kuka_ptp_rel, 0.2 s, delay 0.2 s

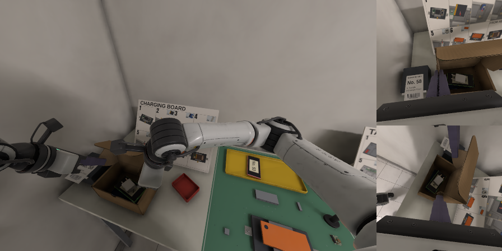R joints 77 22 -76 118 -121 87 20, 438 30 1004, 39 30 -87, 89 -36 28, 0. L joints 42 44 -29 113 -121 84 8, 548 190 1003, 50 -35 -79, -57 -82 0, 2. Torso joints 396. Base. Head -18 35. Camera 154 -27 1382, 78 -25 -57, -31 -95 0

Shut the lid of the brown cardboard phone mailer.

R: PTP_REL {A1 -0.24, A2 -0.29, A3 -0.32, A4 0.25, A5 -0.49, A6 0.06, A7 0.52}
L: PTP_REL {A1 -3.01, A2 1.42, A3 1.45, A4 1.80, A5 -0.37, A6 -3.21, A7 -0.27}
L: GRIP(0.0)
